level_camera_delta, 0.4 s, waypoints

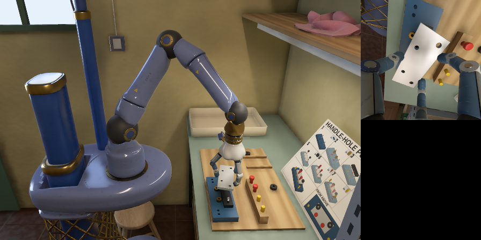R 176 614 766, -1 100 0, 98 1 -20, 70, tips 0 -44 147, 35 23 146, -36 23 146. Base. Camera 744, 0 45 89, 100 1 0

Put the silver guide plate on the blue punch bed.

R488540504500476501485t500513497i498491499m502492499 B500500500
